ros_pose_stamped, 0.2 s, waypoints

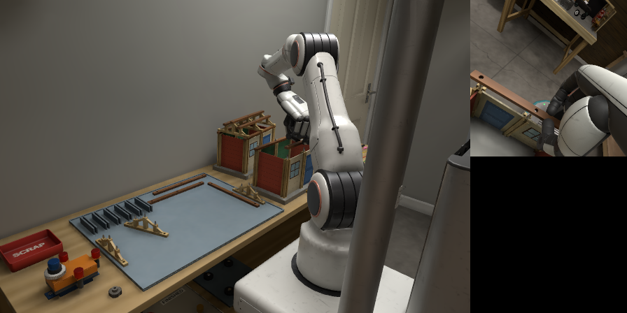R 435 -432 201, 0 0 -100, -100 -2 0, 0, tips 25 53 153, 26 83 155, 9 64 89, -15 60 80, -31 59 72. Base. Camera -208 623 616, 63 -69 -36, -73 -68 4
pose: {position: {x: 0.4350, y: -0.4318, z: 0.2008}, orientation: {x: 0.716, y: -0.698, z: -0.002, w: 0.001}}
gripper: {position: 0.0000}
thumb: {thumb_x: 0.0248, thumb_y: 0.0528, thumb_z: 0.1535}
index: {index_x: 0.0256, index_y: 0.0828, index_z: 0.1555}
middle: {middle_x: 0.0091, middle_y: 0.0639, middle_z: 0.0885}
ring: {ring_x: -0.0146, ring_y: 0.0602, ring_z: 0.0799}
little: {little_x: -0.0314, little_y: 0.0591, little_z: 0.0722}
base: {forward: 0.0000, left: 0.0000, turn_left: 0.000}

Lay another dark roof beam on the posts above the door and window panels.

pose: {position: {x: 0.4336, y: -0.4304, z: 0.1928}, orientation: {x: 0.711, y: -0.703, z: 0.007, w: 0.007}}
thumb: {thumb_x: 0.0264, thumb_y: 0.0639, thumb_z: 0.1484}
index: {index_x: 0.0278, index_y: 0.0702, index_z: 0.1489}
middle: {middle_x: 0.0091, middle_y: 0.0639, middle_z: 0.0884}
ring: {ring_x: -0.0149, ring_y: 0.0605, ring_z: 0.0798}
little: {little_x: -0.0303, little_y: 0.0591, little_z: 0.0728}
base: {forward: 0.0001, left: 0.0001, turn_left: 0.000}
